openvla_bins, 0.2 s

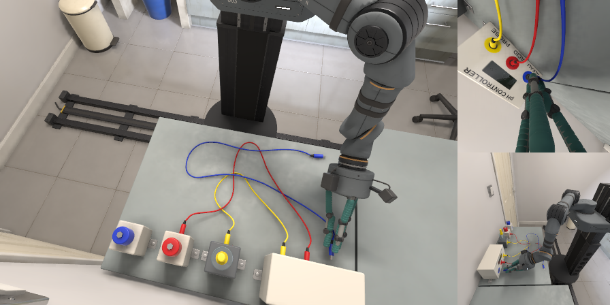R 264 231 628, -15 98 15, 10 -13 99, 15. Base. Camera 722, 0 -42 -91

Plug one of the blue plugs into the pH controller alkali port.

127 133 126 128 128 128 1 128 128 128
